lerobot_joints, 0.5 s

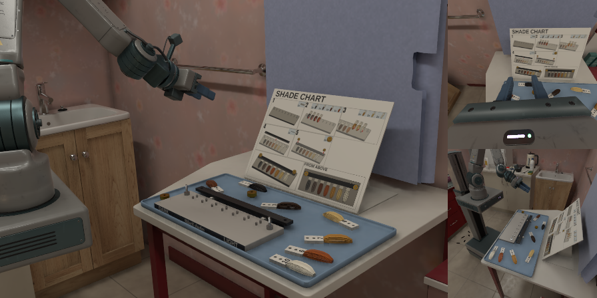R joints -74 21 -82 142 -46 -42 -136, 540 45 307, 85 21 -49, 26 -96 4, 39. Torso joints 542. Base. Camera -50 -1037 510, 49 83 -27, 85 -52 -5
{"j1.pos": -73.5, "j2.pos": 21.4, "j3.pos": -82.3, "j4.pos": 142.1, "j5.pos": -45.9, "j6.pos": -42.1, "j7.pos": -136.0, "grip.pos": 35, "t1.pos": 541.9, "forward.pos": 0.0, "left.pos": 0.0, "turn_left.pos": 0.0}

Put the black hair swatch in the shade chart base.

{"j1.pos": -39.0, "j2.pos": 39.4, "j3.pos": -62.7, "j4.pos": 120.1, "j5.pos": -78.9, "j6.pos": -70.4, "j7.pos": -127.7, "grip.pos": 35, "t1.pos": 541.6, "forward.pos": 0.1, "left.pos": 0.0, "turn_left.pos": 0.0}
